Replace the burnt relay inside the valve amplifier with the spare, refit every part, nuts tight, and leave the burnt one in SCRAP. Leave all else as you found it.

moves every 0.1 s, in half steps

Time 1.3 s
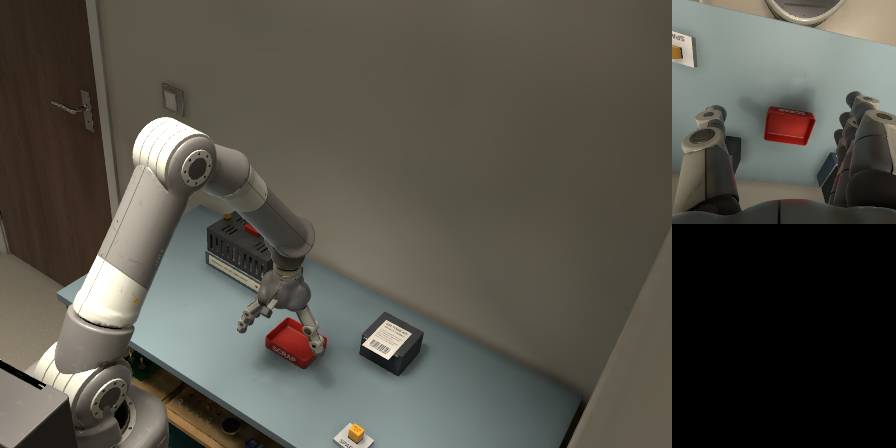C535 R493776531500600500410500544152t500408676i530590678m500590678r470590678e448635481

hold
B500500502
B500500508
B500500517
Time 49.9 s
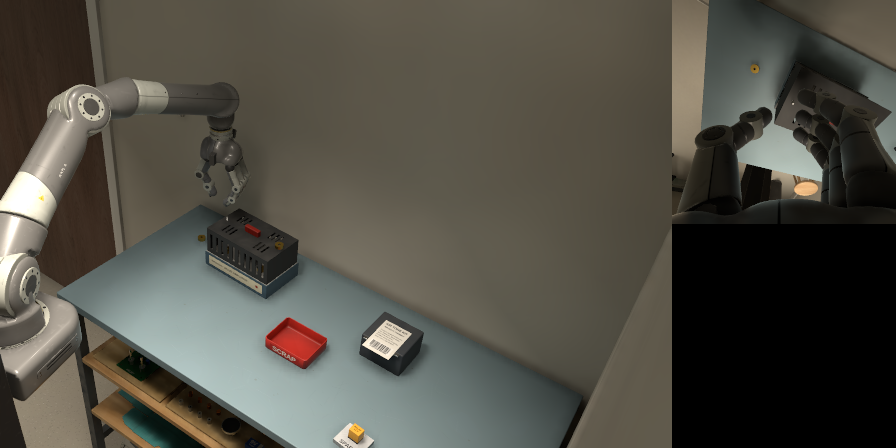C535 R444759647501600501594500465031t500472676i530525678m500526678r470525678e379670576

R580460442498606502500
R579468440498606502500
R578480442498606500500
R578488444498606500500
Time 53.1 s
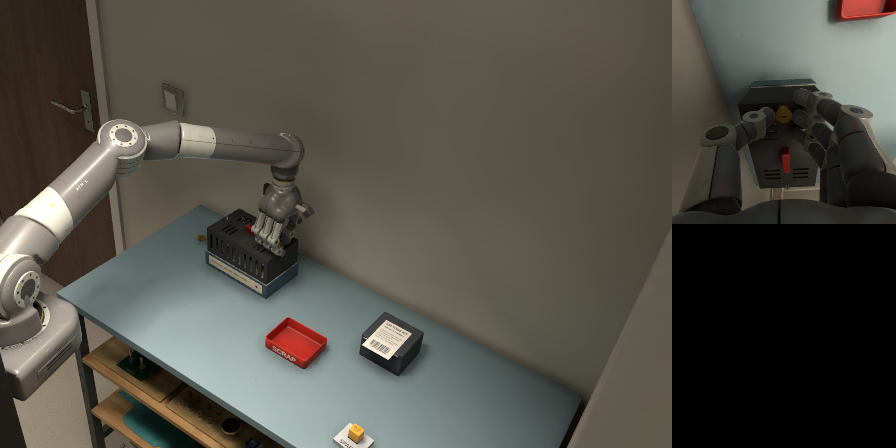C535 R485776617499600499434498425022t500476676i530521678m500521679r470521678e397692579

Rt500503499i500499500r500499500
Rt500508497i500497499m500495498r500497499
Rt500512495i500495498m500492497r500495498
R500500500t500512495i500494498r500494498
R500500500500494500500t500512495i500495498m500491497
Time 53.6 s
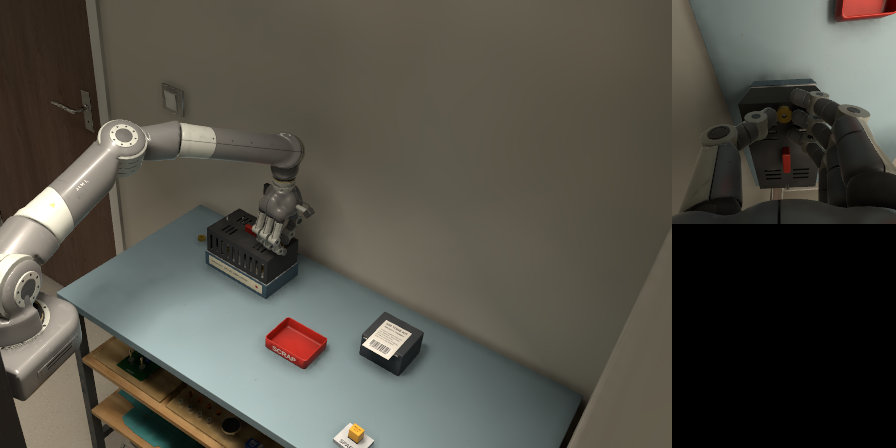C535 R485776618499600499434498425018t500479675i530516676m500521678r470516676e397692579

R500498498500474500500t500511496i500497499m500490497r500497499
R498498498500448500500
R498500498500424500500
R500500498500406500500m500489497
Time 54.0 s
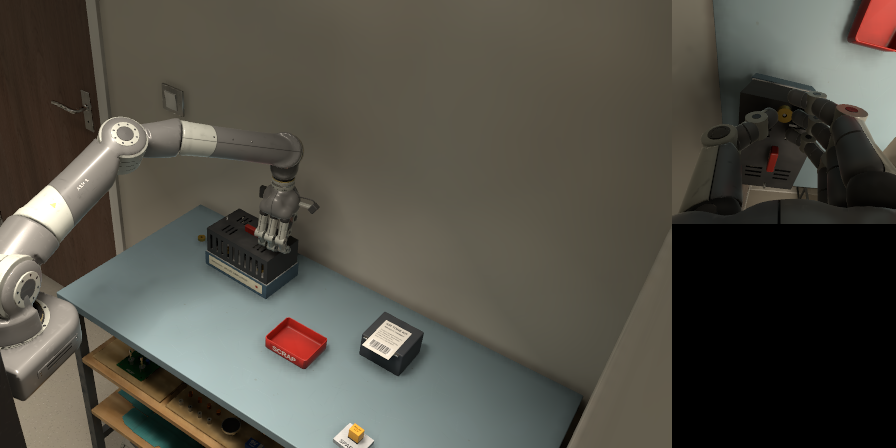C535 R485776618499600498465498406018t500480674i530513675m500521678r470513675e398688577

R500500498500394500500
R500498498500390500500e508474487
R500500498500390500500
R500500498500390500500t500510497i500499500m500488496r500499500
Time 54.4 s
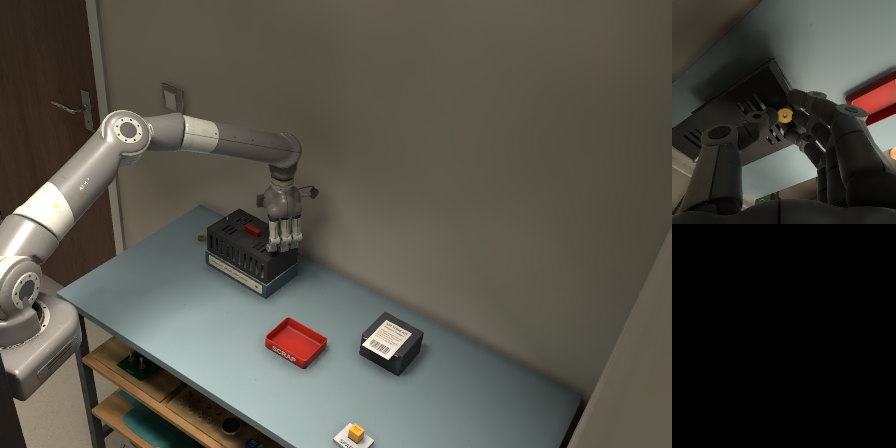C535 R485776618501600498545498411017t500480674i530513675m500521679r470513675e400683574

R500500498500390500500
R502500498500390500500
R502500498500388500500
R502500498500390500500
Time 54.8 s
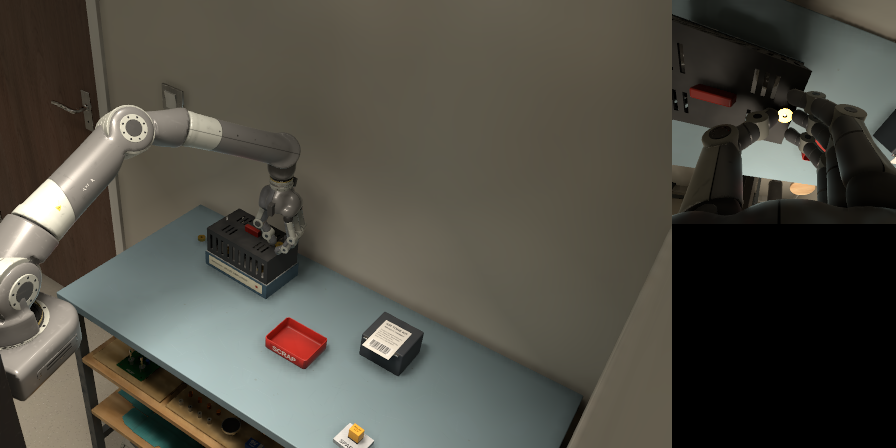C535 R485776618502600500597498475017t500480675i530512675m500521679r470512675e403676570

R502500500500390500500t500508497
R502502500500390500500t500508498i500501501r500501501e518486482
R502502500500390500500t500507498m500489497
R502502502500390500500t500507498i500501501r500501501
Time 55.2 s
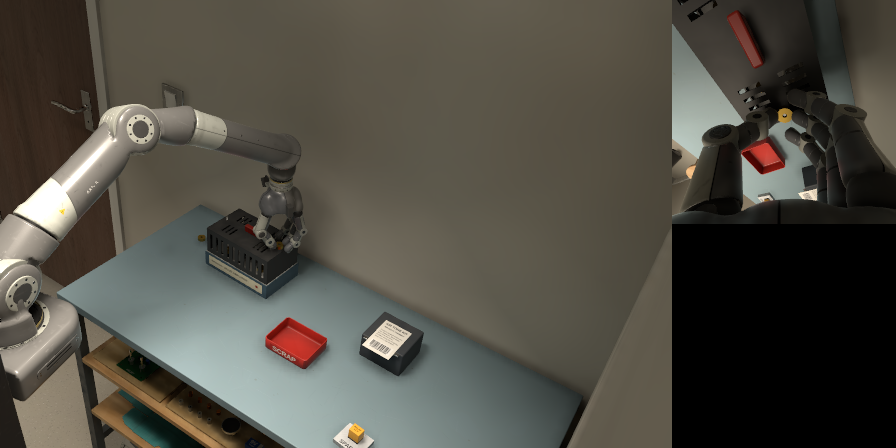C535 R485776617502600501583498556018t500480675i530513676m500521679r470513676e408672565

R502502502500392500500t500505498i500501500m500492497r500501500
R502502502500394500500t500503499i500502501m500493498r500502501
R500502502500394500500t500502500i500503501r500503501
R500502502500394500500m500492498
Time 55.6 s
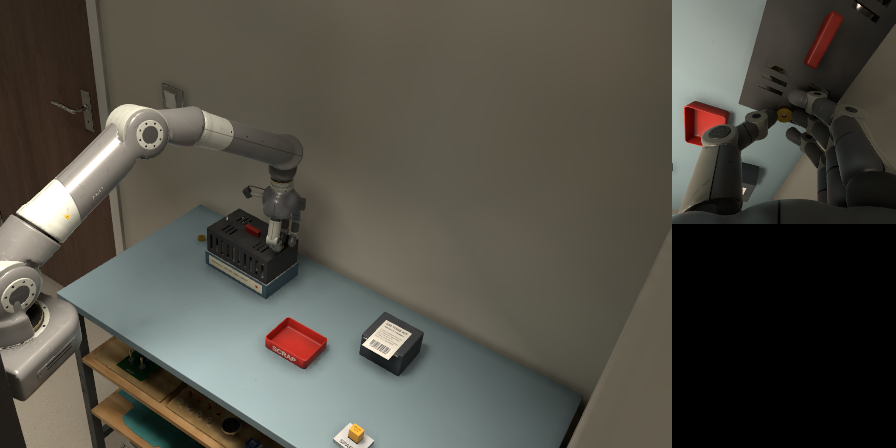C535 R485776617501600501515498599018t500479675i530515677m500521679r470515677e413669560

R500502502500396502500t500504499r500501500
R498502502500396502500t500504499m500494498
R498502502500396500500t500503499r500501500
R498502502500394500500
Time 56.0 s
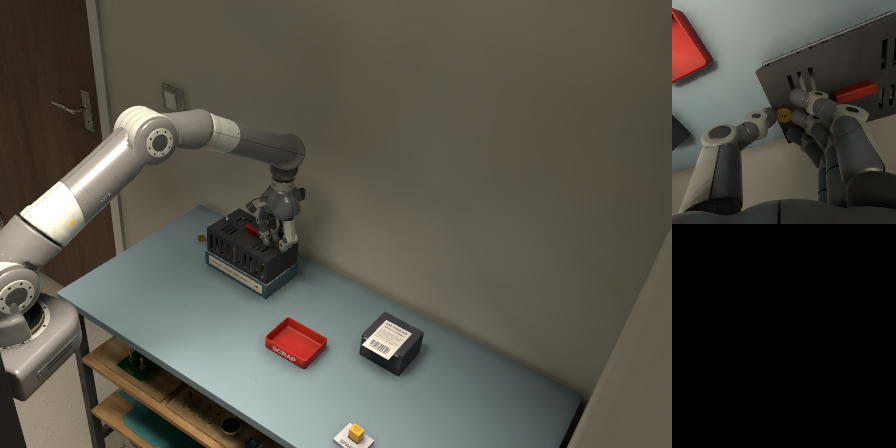C535 R485776617500600501440499580019t500478676i530516677m500520679r470516677e418669555

R498502502500396502500i500501500e518506486
R500504500500400502500t500504499m500494498
R500502500500412500500t500506498i500499500m500493498r500499500
R500502500500428500500t500507498
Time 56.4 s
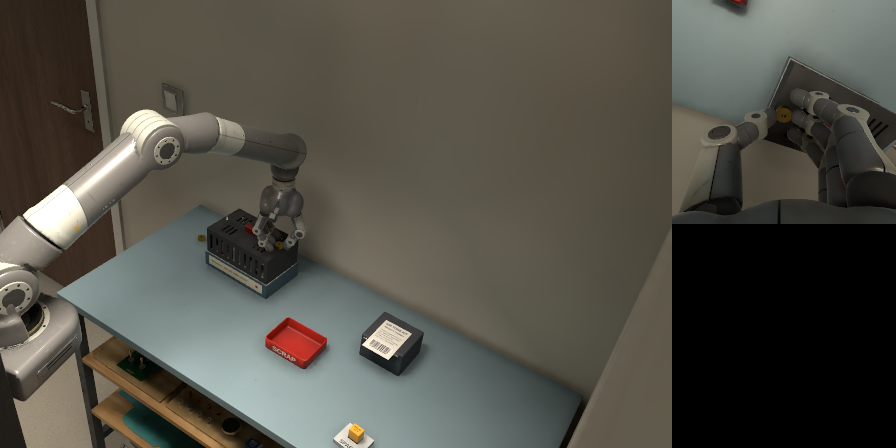C535 R485776618499600500402499517018t500478676i530517677m500520679r470517677e422669552

R500502500500454502500i500498499m500492497r500498499
R500502500500482502500
Rt500505499m500493498
Rt500504499i500501501r500501501
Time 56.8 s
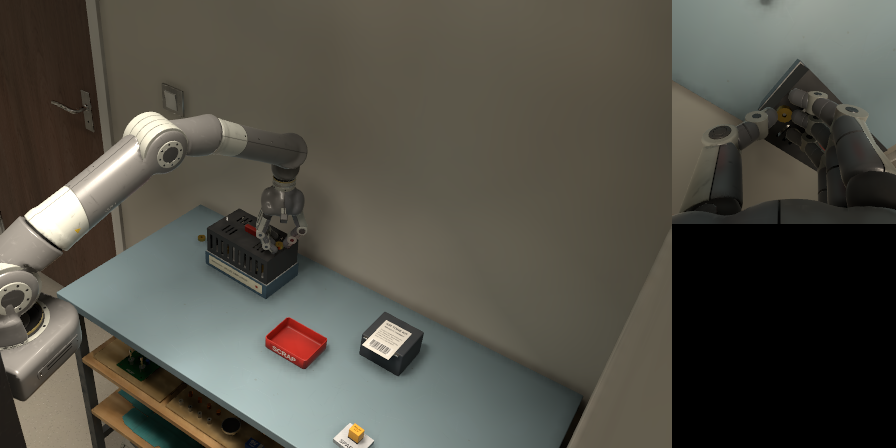C535 R485776618498600500400498496018t500479676i530515676m500520679r470515676e423670551

hold
R498502500500504500500t500502499i500501500m500496499r500501500
R498500500500508500500t500500499i500499499m500500499r500499499
R498500500500522500500t500498500i500501499m500502500r500501499
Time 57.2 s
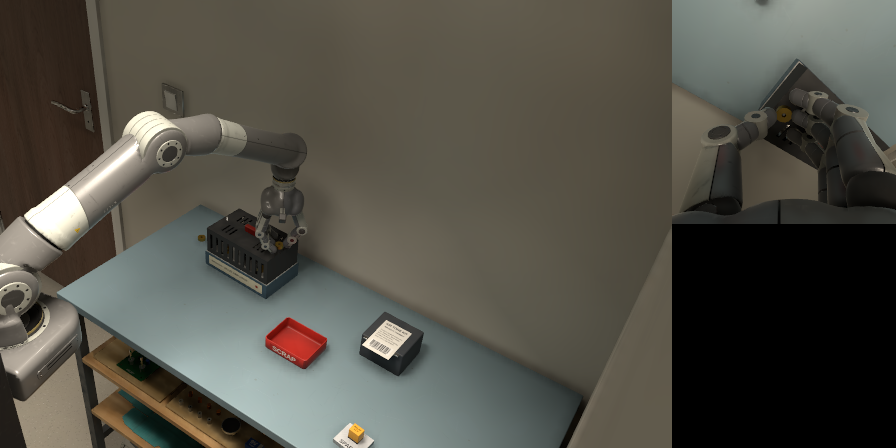C535 R485776618499600500400499501020t500478675i530515677m500521678r470516677e423670551

R500500500500544500500t500497500i500503500m500503500r500503500
R500500500500568500500t500496500i500505500m500504500r500505500
R500500500500588500500t500495500i500507501m500505500r500507501
R500498500500598500500i500507501r500506501
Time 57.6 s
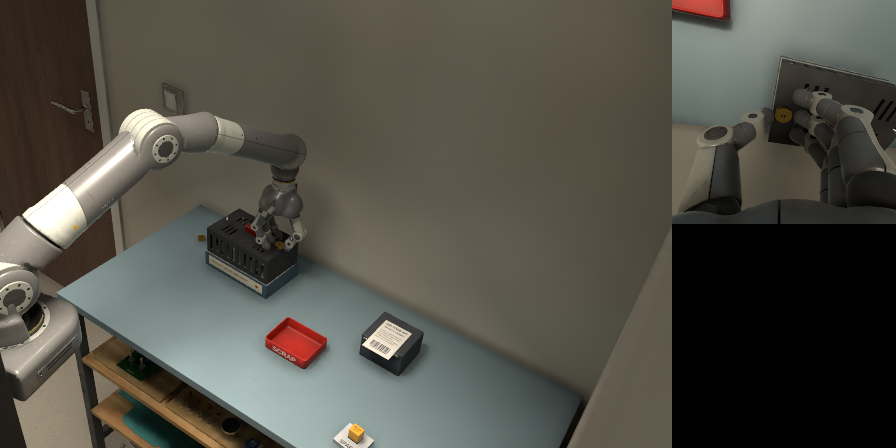C535 R485776618499600501416498554029t500473676i530521677m500525679r470522677e421669553

R500498498500602500500m500502500r500505501
R498500500500604500500i500504501
R500500500500604500500e473500523
R500500500500604500500
